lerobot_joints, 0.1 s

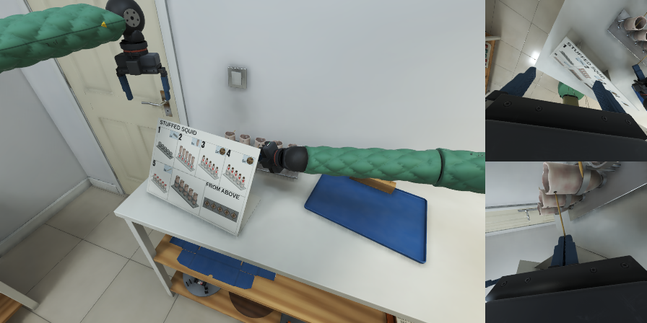R joints 79 47 -98 113 21 -26 -39, 814 -46 125, 64 63 -44, -18 -44 -88, 1. L joints 105 51 -92 97 -80 98 -133, 806 299 374, 0 0 -100, 0 -100 0, 110. Torso joints 730. Base. Camera 151 1 640, 77 0 -63, 0 -100 0
{"right_j1.pos": 78.6, "right_j2.pos": 47.3, "right_j3.pos": -98.3, "right_j4.pos": 113.3, "right_j5.pos": 21.0, "right_j6.pos": -26.3, "right_j7.pos": -38.5, "right_grip.pos": 1, "left_j1.pos": 105.0, "left_j2.pos": 50.5, "left_j3.pos": -92.3, "left_j4.pos": 97.3, "left_j5.pos": -79.7, "left_j6.pos": 97.7, "left_j7.pos": -132.8, "left_grip.pos": 100, "t1.pos": 730.5, "forward.pos": 0.0, "left.pos": 0.0, "turn_left.pos": 0.0}

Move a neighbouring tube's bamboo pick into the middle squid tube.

{"right_j1.pos": 78.9, "right_j2.pos": 47.2, "right_j3.pos": -98.6, "right_j4.pos": 112.6, "right_j5.pos": 21.4, "right_j6.pos": -25.7, "right_j7.pos": -38.7, "right_grip.pos": 0, "left_j1.pos": 105.0, "left_j2.pos": 50.5, "left_j3.pos": -92.3, "left_j4.pos": 97.3, "left_j5.pos": -79.7, "left_j6.pos": 97.7, "left_j7.pos": -132.8, "left_grip.pos": 100, "t1.pos": 730.5, "forward.pos": 0.0, "left.pos": 0.0, "turn_left.pos": 0.0}
